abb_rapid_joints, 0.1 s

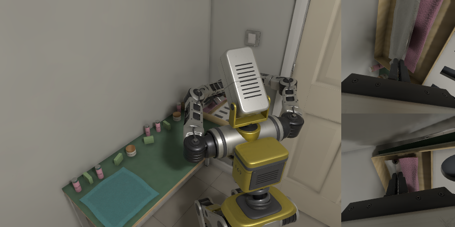R joints 99 38 -104 66 -75 46 -97, 671 -213 75, 54 33 -77, -66 -40 -63, 5. L joints 104 -16 -111 52 77 -85 11, 578 -59 79, 54 33 -77, -65 -41 -63, 4. Torso joints 232. Base. Camera -628 477 886, 81 -20 -56, -28 -96 -6
T_ROB_R: MoveAbsJ [98.9,38.4,-104.1,66.1,-75.3,46.0,-96.8], vmax, fine, tool0;
T_ROB_R: g_MoveTo 4.5;
T_ROB_L: MoveAbsJ [103.8,-16.5,-110.9,52.2,76.8,-85.1,11.5], vmax, fine, tool0;
T_ROB_L: g_MoveTo 4.4;
Set_torso [231.5];
Set_base [0.0,0.0,0.0];

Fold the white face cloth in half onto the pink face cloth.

T_ROB_R: MoveAbsJ [98.4,38.5,-104.7,66.4,-75.7,46.8,-96.6], vmax, fine, tool0;
T_ROB_R: g_MoveTo 0.0;
T_ROB_L: MoveAbsJ [102.6,-16.7,-110.6,52.0,77.1,-85.1,11.5], vmax, fine, tool0;
T_ROB_L: g_MoveTo 0.0;
